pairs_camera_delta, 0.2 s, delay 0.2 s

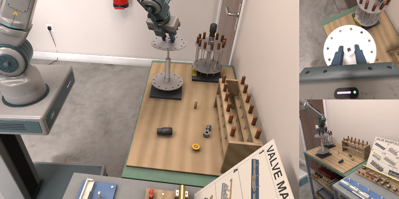R 75 -243 998, 27 34 90, 88 29 -38, 27. Camera 691, 0 -79 -61

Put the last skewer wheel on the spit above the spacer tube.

position x=+2 y=+8 z=+14 rotation rx=+0.2 ry=+0.1 rz=+0.0 grip=-27
